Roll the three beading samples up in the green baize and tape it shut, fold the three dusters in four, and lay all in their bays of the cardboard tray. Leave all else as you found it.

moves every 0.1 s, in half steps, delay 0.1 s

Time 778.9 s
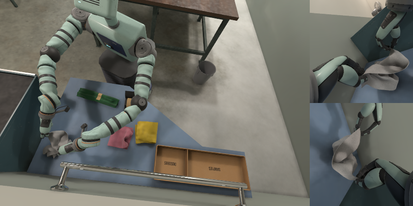C564 R382700294459591490502490401000t513536603i518548605m503547605e378659393 L412697271461592500581534548000t513465603i517455605m504456605e502671331

Rt500502499
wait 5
R502490509500502498500 L504488509500496500500
R507482514499506496500 L511480515500494498500
R510474519497508493500 L518474518502494498500
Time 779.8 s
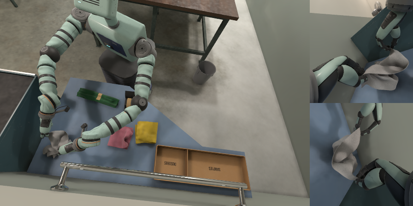C564 R382700294459591490502490401000t513536603i518548605m503547605e377659393 L412697272461592500580534549000t513465603i517455605m504456605e503671331

R513468523497508493500 L522470521502492498500
R513468525497508493500 L523470524503490497500
R513468525497508493500t500503499i500497499 L523470524503490497500
R511468525498510491500t500502500 L523470524503490497500
